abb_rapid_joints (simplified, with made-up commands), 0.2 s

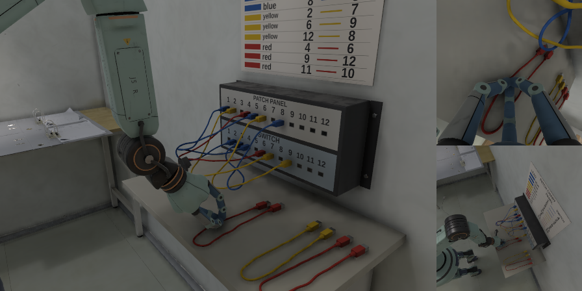R joints 0 40 130 6 -36 59, 489 -18 16, 62 -6 -78, 30 -90 32, 0, tips 0 -4 146, 5 5 148, -7 5 146. Torso joints 284. Base. Camera 126 -531 414, 55 76 -34, 80 -59 -3
MoveAbsJ [0.3,40.2,129.8,5.8,-36.3,59.5], v10, fine, tool0;
g_MoveTo 0.0;
Set_thumb [0.0,-4.0,146.4];
Set_index [4.8,5.4,147.9];
Set_middle [-6.5,4.5,146.3];
Set_torso [283.7];
Set_base [0.0,0.0,0.0];

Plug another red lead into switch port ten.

MoveAbsJ [0.2,39.9,133.3,5.6,-39.1,59.9], v150, fine, tool0;
g_MoveTo 0.5;
Set_thumb [0.0,6.0,140.5];
Set_index [-10.2,-5.5,137.9];
Set_middle [5.5,-3.5,138.3];
Set_base [0.1,0.0,0.0];
